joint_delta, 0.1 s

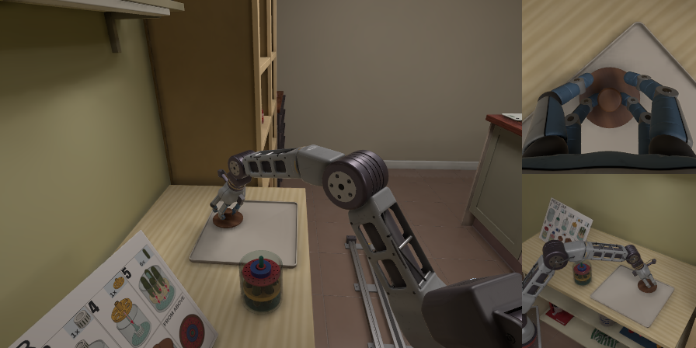R joints -1 31 77 -1 42 90, 1067 8 46, 50 0 -87, 1 -100 1, 42, tips 18 -29 146, 18 29 147, -18 21 150, -18 -20 150. Torso joints 175. Base. Camera 271 539 626, 68 -60 -42, -67 -74 -3

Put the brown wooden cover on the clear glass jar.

R499492502503506494501i500500500m500490498r500509497
